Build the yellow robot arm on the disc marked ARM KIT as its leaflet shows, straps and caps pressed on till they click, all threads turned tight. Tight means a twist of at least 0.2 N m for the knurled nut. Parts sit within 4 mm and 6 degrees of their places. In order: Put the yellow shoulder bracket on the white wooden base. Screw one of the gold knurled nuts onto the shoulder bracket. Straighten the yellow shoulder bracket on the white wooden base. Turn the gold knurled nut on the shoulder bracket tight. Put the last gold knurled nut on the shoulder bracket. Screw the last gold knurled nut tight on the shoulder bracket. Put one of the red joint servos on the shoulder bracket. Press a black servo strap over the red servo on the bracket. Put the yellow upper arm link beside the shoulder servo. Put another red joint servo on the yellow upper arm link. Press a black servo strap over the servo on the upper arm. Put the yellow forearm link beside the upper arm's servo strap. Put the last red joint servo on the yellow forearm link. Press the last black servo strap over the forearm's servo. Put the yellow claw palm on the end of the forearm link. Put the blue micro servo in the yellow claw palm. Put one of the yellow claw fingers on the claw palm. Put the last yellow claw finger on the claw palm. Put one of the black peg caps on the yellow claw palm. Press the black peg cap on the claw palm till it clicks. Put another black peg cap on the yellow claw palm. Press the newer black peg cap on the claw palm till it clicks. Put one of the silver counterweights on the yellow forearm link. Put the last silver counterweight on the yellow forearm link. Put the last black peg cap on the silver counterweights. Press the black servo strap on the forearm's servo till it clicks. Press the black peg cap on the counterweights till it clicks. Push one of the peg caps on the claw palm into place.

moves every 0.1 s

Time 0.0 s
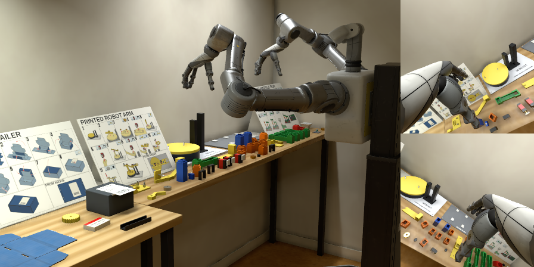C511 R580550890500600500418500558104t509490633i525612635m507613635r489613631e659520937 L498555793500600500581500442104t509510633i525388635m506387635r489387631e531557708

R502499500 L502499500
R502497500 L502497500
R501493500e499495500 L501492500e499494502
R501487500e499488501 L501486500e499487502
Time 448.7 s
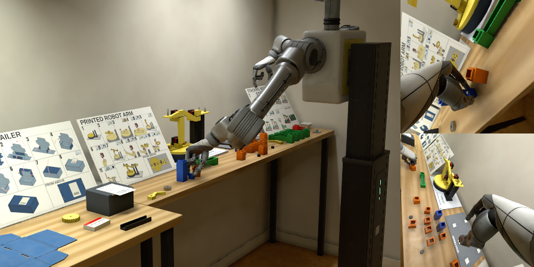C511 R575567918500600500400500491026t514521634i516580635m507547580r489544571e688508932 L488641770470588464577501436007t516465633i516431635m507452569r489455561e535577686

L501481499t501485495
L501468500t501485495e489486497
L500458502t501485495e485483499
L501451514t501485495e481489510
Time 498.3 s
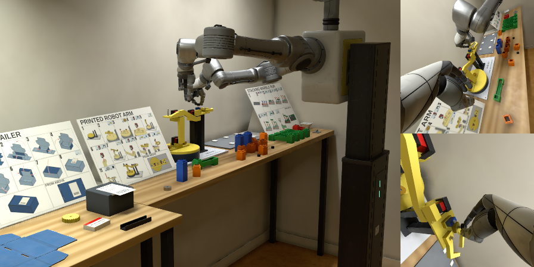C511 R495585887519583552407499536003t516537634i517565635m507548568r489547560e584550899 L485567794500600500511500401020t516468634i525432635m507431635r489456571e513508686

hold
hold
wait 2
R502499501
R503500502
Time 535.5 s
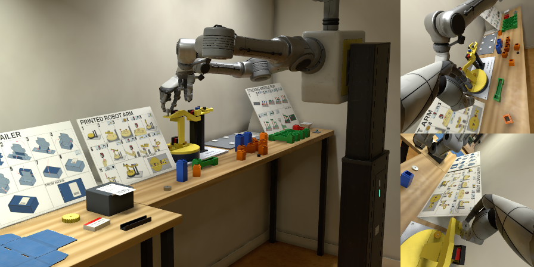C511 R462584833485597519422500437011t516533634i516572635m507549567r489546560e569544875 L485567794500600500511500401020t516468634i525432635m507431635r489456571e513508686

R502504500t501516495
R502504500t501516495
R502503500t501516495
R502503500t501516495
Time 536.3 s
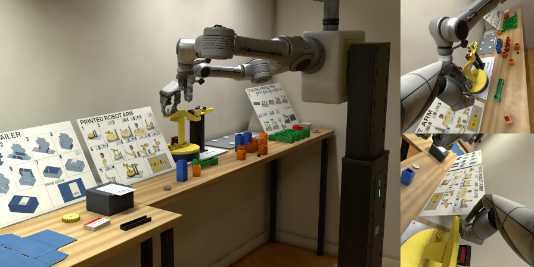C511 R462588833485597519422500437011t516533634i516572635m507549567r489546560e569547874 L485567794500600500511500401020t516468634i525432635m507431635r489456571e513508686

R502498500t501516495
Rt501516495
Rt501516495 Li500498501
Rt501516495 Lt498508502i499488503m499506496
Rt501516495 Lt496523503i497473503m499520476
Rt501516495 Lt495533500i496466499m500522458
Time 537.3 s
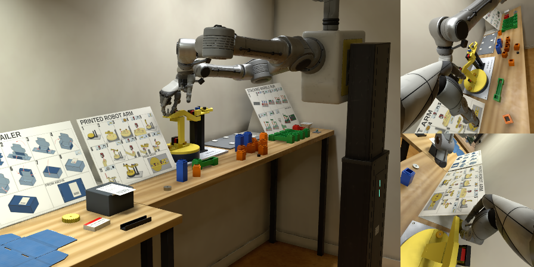C511 R462588833485597519422500437011t516533634i516572635m507549567r489546560e569547874 L485567794500600500511500401071t509509633i517390635m507453582r489456571e513508686

Rt501516495
Rt500509498i501491498 Lt500501500
Rt500501500i500499500
Rt500499500i500501500
hold
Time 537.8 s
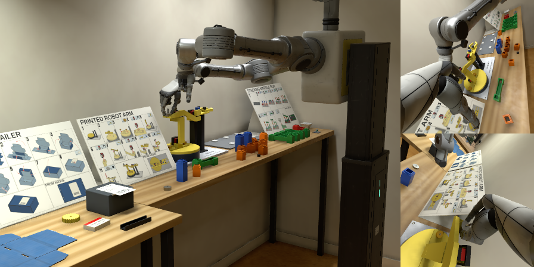C511 R462588833485597519422500437014t515531634i516574635m507549567r489546560e569547874 L485567794500600500511500401072t509510633i517391635m507453581r489456571e513508686

Rt500499500i500501500
hold
Rt499496500i500504500
Rt499493500i500505500m500499505r500498505
Rm500498508r500497507
Ri500501500m500498508r500498507
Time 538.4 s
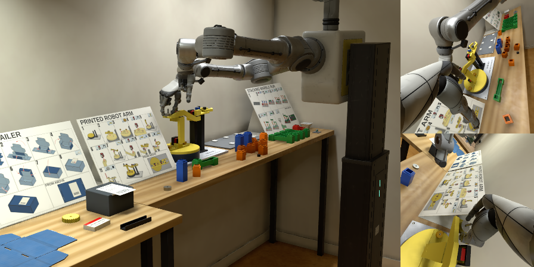C511 R462588833485597519422500437022t514525634i516579635m507547572r489544565e569547874 L485567794500600500511500401072t509510633i517391635m507453581r489456571e513508686

R502495500m499500506r500500506 L501502498500501500500t500497501i499502500
R502487500m499500505r500500504e497489500 L499507493500503500500t501494501i499505500
R506476502499501500500i500499500m500500502 L497514485500505500500t502491501i500507500
R513467506499502499500m500500502 L495523477500508500500t502490500i500505499
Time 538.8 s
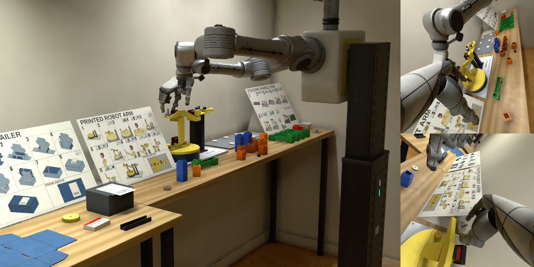C511 R462583833485597518422500438022t514524634i516579635m507546579r489543571e569543876 L484571791500600500507500400062t510503634i516398637m507453580r489456571e514508684

R526468513498504498500 L493532471500510500500t501491499
R543476523497508498500i500499500 L491538465500512500500t502491500i500505499
R555486530496511497500 L490542461500514500500t501491500i500507500
R559492532496511496500 L489544460500515501500t502490500i500509499
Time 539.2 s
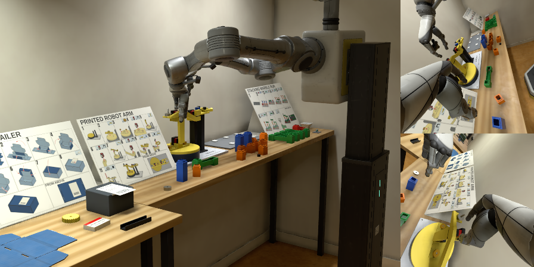C511 R479573842488598516415499447022t514524634i516578635m507546580r489543571e578545893 L480587776501600501489501401046t512491634i516406636m507453580r489456571e518510680

R559495532496511496500 L488545459499515501500t502490500i500510500
R559495531495511496500 L487545458499515500500t502491500i500510500
R560495531495511496500 L488544458499515500500t500496500i500506500m500500499
R560495532495511496500 L488544458499514501500t499504500i500501500m500501500e495528505
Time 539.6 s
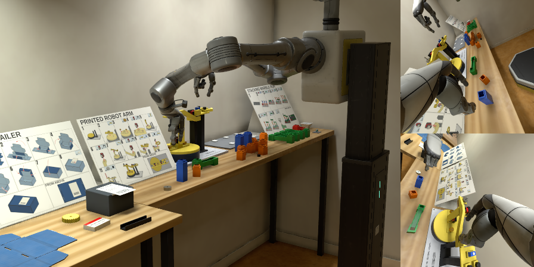C511 R504570855493599511408498461022t514524634i516578635m507546580r489543571e596553910 L474607758501600501467501406029t513481634i516418635m507453580r489456571e518519679

R559495532495511496500e544506531 L489544460499514501500t500502500i500502500m500501500e494529508
R558495531496511496500 L490541463499514500500t500498500m500500501e494531509
R553495528496510497500 L491537466499512500500t501496500m500499500e493530511
R546496523496509497500 L492531472499510501500t500493499i500507499
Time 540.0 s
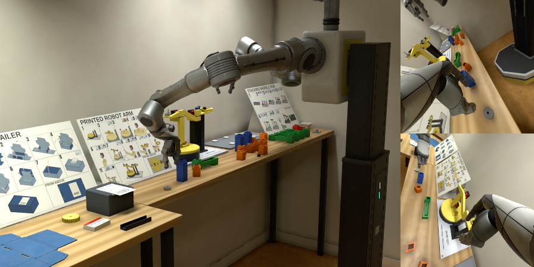C511 R528568867497600505403498476022t514524634i516578635m507546580r489543571e617556922 L469625742501600502450502414028t513481634i516420635m507453581r489456571e516531682

R537497519497507497500 L494525479499508501500t501483497i502518496m500500497r500500497
R529498515498505498500 L496519484498506501500t500499500i500498500m499500500r501500500
R521498511498504498500 L497514490498504501500t499505501m500500501r500500501
R515499508499503499500 L499510495i499490502r500500502
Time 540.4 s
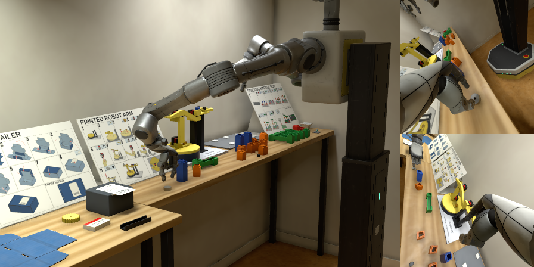C511 R541567874499600501401499485022t514524634i516578635m507546580r489543571e629556927 L466635734500600501442501419022t514476634i517423635m506453580r489456571e515538685

R511499506499502499500 L500507498499501500500
R508499504 L501505500
R506499502 L501502501
R504499501 L501501500
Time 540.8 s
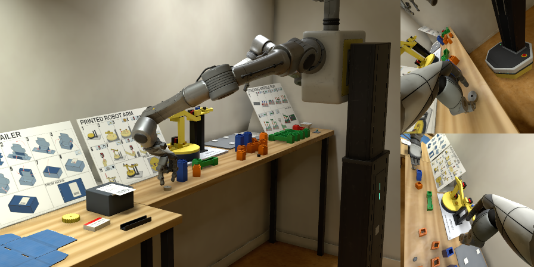C511 R544567875500600500401500487022t514524634i516578635m507546580r489543571e632556928 L466638734500600500441500419026t514479634i516420636m507453580r489456571e514540686

R503499501 L501500500
hold
hold
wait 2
L502498501
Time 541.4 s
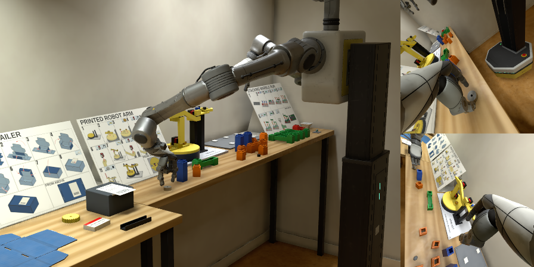C511 R545567875500600500401500487022t514524634i516578635m507546580r489543571e633556928 L466638734500600500441500419026t514479634i516420636m507453580r489456571e514541686

hold
hold
hold
L500504502
L500509504
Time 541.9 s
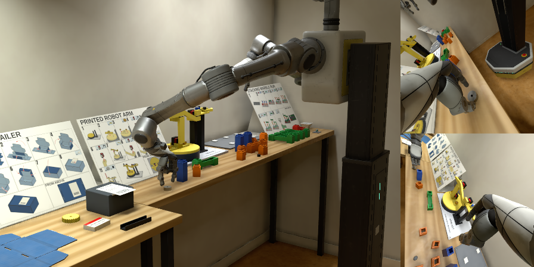C511 R545567875500600500401500487022t514524634i516578635m507546580r489543571e633556928 L466639734500600500441500419026t514479634i516420636m507453580r489456571e514541687

L500510503
L500508501
L502505501501500501500
L502503500t501497500i500502500
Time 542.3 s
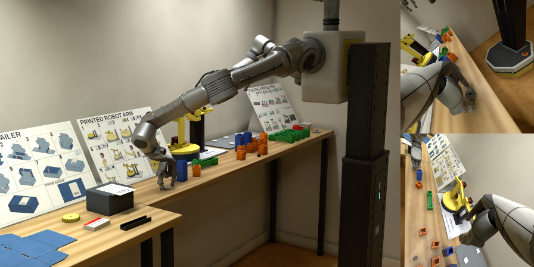C511 R544567875500600500401500487022t514524634i516578635m507546580r489543571e633556928 L465643735500600501441501419026t514479634i516420636m507453580r489456571e514545688

L501501499t501494500i500505500
L501500500i500505500
Lt501496500i500506500
Lt501496500i500506500
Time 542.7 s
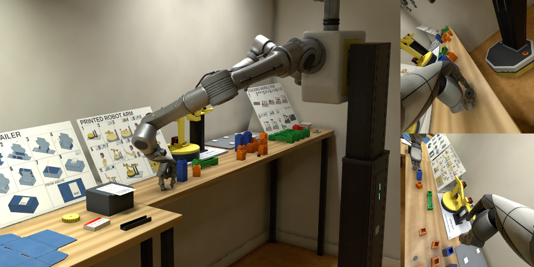C511 R545567875500600500401500487022t514524634i516578635m507546580r489543571e633556928 L465644735500600501441501419018t515473634i517425636m507453580r489456571e514545688

Li500506500
Lt501496500i500506500
Lt500499500i500502499
Lt500493498i501508497m500500499r500500499
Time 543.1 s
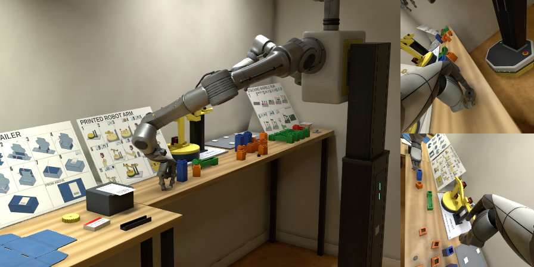C511 R545567875500600500401500487022t514524634i516578635m507546580r489543571e633556928 L465643735500600501441501419014t515471634i516430636m507453580r489456571e514545688

Lt501487496i502514495m500500496r500500497
Lt501483495i502517495
L502497500t501483495i502516495m500500497r500500497
L502490501t501484496m500500497r500500497
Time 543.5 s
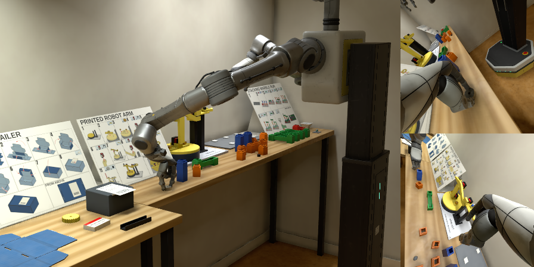C511 R544567875500600500401500487022t514524634i516578635m507546580r489543571e633556928 L465643735500600501441501419012t515470634i516431635m507453576r489456568e514545688

L501481503t501484495m500500497r500500497
L500473513t501484495m500500497r500500497
L500467525t501484495m500500497r500499497e493483503
L500463538t501484496m500500497r500499497
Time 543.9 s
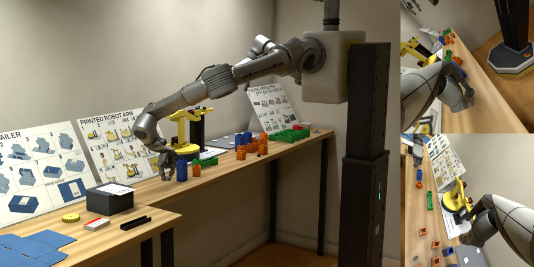C511 R545567875500600500401500487022t514524634i516578635m507546580r489543571e633556928 L465633741499600501441500419012t515470633i516431635m507452573r489456564e513538687

L499460546t501484496m500500497r500499497
L499460551t501484496m500500497
L499461552t501484495m500499497r500499498
L500462553t501484495r500498499
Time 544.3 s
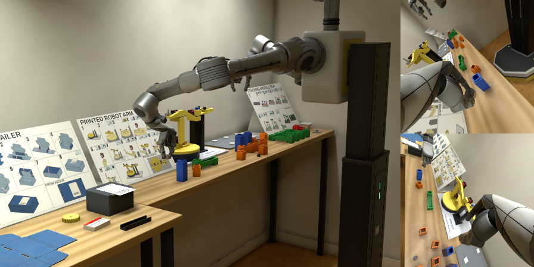C511 R545567875500600500401500487022t514524634i516578635m507546580r489543571e633556928 L464617762499600500441500419012t515470634i516431635m507452568r489455561e509534692

L499462553500500500500t501484495e483496526
L499463553t501484496e482495529
L499463554t501484496
L500463554t501484496
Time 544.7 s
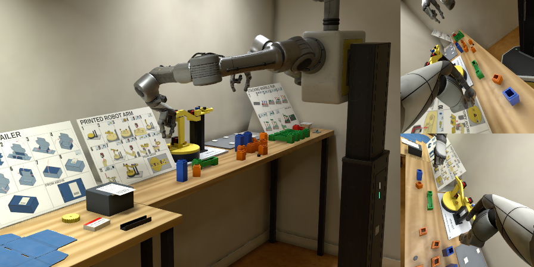C511 R545567875500600500401500487022t514524634i516578635m507546580r489543571e632556928 L463601785500600500441500419012t515470634i516431635m507451568r489453560e502531703

L499463554t501484495
L499464553t500484495
L500463553t500484495
L500465551t500484496e486492545
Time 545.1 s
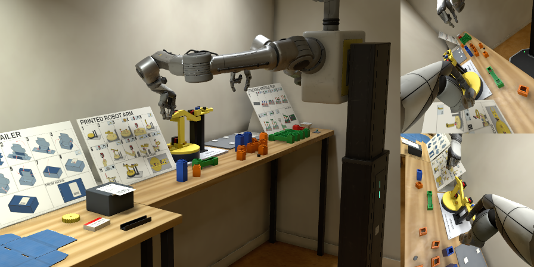C511 R544567875500600500401500487022t514524634i516578635m507546580r489543571e632556928 L463585808500600500441500419012t515470634i516431635m507451568r489453560e495530719

L500467549t500484496e488489545
L500475543t500484496
L500483537t500484495
L500494528t500484495
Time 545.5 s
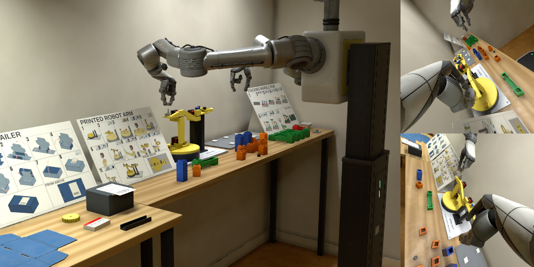C511 R545567876500600500401500487022t514524634i516578635m507546580r489543571e632556928 L462575827500600500441500419012t515470634i516431635m507451568r489453560e492526736

L501502519t500484495
L501507509t500484496
L501507502t500484496
L502506499t500484496
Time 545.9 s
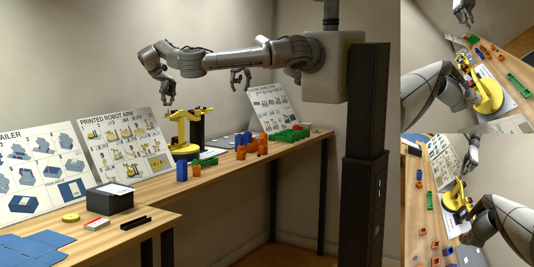C511 R545567876500600500401500487022t514524634i516578635m507546580r489543571e632556928 L462577833500600500441500419012t515470634i516431635m507451568r489453560e491528741

L502504499t500484495
L501502500t500484495
L501501500t500484495
Lt500484495
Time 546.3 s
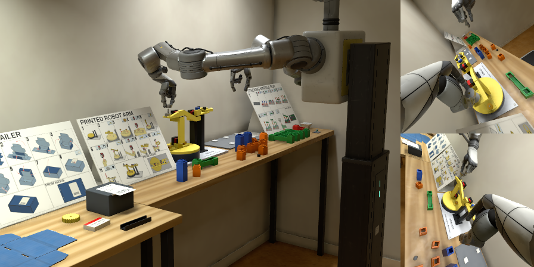C511 R545567876500600500401500487022t514524634i516578635m507546580r489543571e633556928 L462579833500600500441500419012t515470634i516431635m507451568r489453560e492529741

Lt500484495
Lt500484496
Lt500484496
Lt500484496
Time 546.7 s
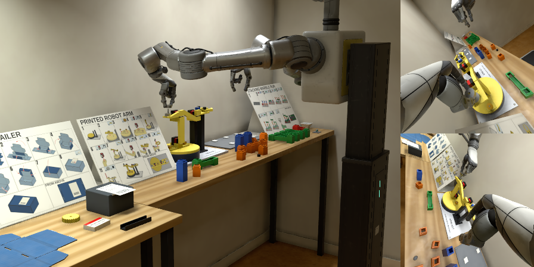C511 R545567876500600500401500487022t514524634i516578635m507546580r489543571e633556928 L462579833500600500441500419012t515470634i516431635m507451568r489453560e492529741

Lt500484495
L501499500t500484495
L500500501499500500500t500484495
L500501501t499484495
L501503500t499484496
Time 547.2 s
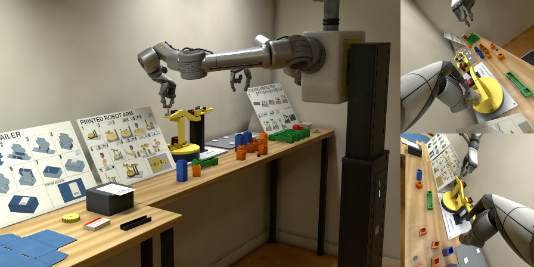C511 R545567876500600500401500487022t514524634i516578635m507546580r489543571e632556928 L461580833500600500441500419012t515470634i516431635m507451568r489453560e492529742

L501504499t499484496
L501504499t499484495
L501504500t499484495
L502504500t499484495
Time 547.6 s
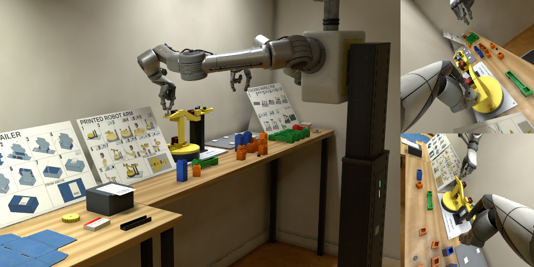C511 R545567876500600500401500487022t514524634i516578635m507546580r489543571e632556928 L461582833500600500441499419012t515470634i516431635m507451568r489453560e492530742

L502504500t499484495
L502504499t499484495
L501504499t499484496
L501504500t499484496
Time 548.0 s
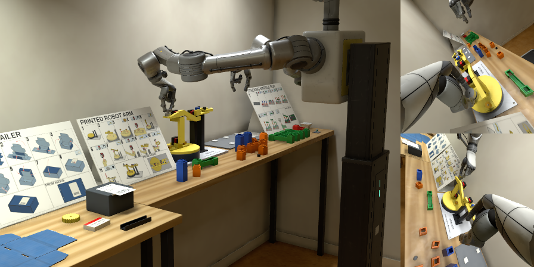C511 R545567876500600500401500487022t514524634i516578635m507546580r489543571e632556928 L461584833500600500441499419012t515470633i516431635m507451568r489453560e492531742

L501503500t499484496
Lt499484495
Lt499484495
L502499499t499484495
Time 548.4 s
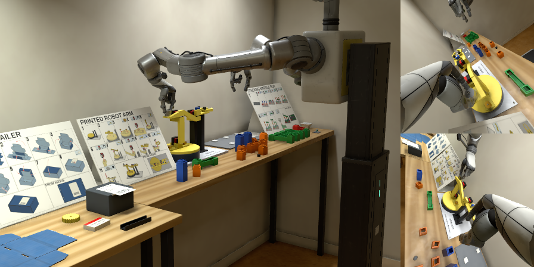C511 R545567876500600500401500487022t514524634i516578635m507546580r489543571e632556928 L461585833500600500441499419012t515470634i516431635m507451568r489453560e492532742

Lt499484495
Lt499492498i501508498
Lt500500501i500501500
Lt500501500i500499500
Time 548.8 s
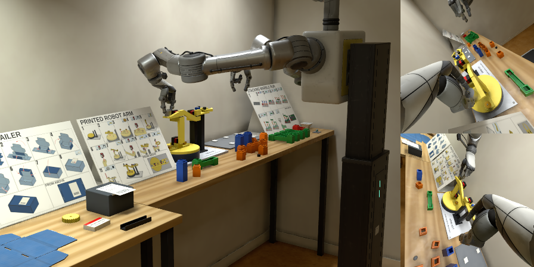C511 R545567876500600500401500487022t514524634i516578635m507546580r489543571e632556928 L461585833500600500441499419014t515471634i516431635m507451568r489453560e492532742

hold
Lt500500499i500499499
Lt500501500i500499500
Lt499504500i500495500m500500501
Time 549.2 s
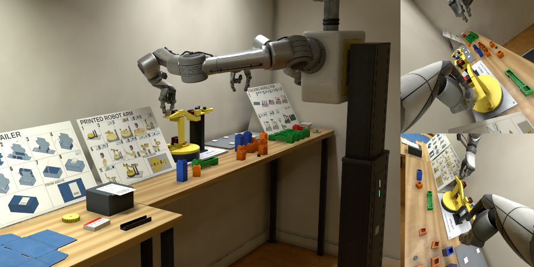C511 R545567876500600500401500487022t514524634i516578635m507546580r489543571e632556928 L461585833500600500441499419016t515472634i516429635m507451568r489453560e492532742

Lt499505500i500494500m500501506r500502505
Lt499503500i500495500m500502508
Lm499501508r500501506
L501494500m499500506r500501506
